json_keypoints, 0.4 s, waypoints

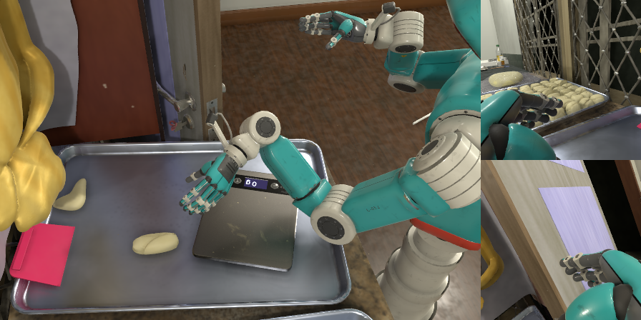R 340 -4 1154, 41 90 -12, 91 -40 13, 63, tips 10 -8 81, 14 69 82, 3 70 83, -8 70 80, -19 69 68. L 391 315 998, 57 60 -56, 54 -79 -29, 63, tips 10 6 82, 14 -68 83, 3 -68 83, -8 -68 80, -19 -68 68. Camera 55 661 1586, 38 -57 -73, -83 -56 1
{"right": {"points": [290.9, -112.7, 1168.9, 302.4, 12.2, 1148.6, 378.2, -20.8, 1159.7], "thumb": [9.8, -7.6, 81.3], "index": [13.9, 69.4, 82.1], "middle": [2.6, 69.8, 82.7], "ring": [-8.3, 70.1, 80.3], "little": [-18.6, 68.6, 67.6]}, "left": {"points": [322.1, 243.2, 1065.3, 413.5, 281.7, 985.9, 368.7, 347.8, 1010.2], "thumb": [9.7, 5.8, 81.5], "index": [14.0, -68.0, 82.6], "middle": [2.6, -67.7, 82.7], "ring": [-8.2, -68.2, 80.3], "little": [-18.5, -67.6, 68.2]}}

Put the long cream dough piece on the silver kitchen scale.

{"right": {"points": [290.9, -112.7, 1168.9, 302.3, 12.2, 1148.8, 378.1, -20.8, 1159.9]}, "left": {"points": [345.0, 242.4, 1004.9, 433.6, 279.5, 921.7, 390.2, 346.1, 947.1], "thumb": [10.0, 6.6, 81.9], "index": [13.9, -68.6, 82.5], "middle": [2.6, -67.9, 82.7], "little": [-18.5, -67.7, 68.6]}}
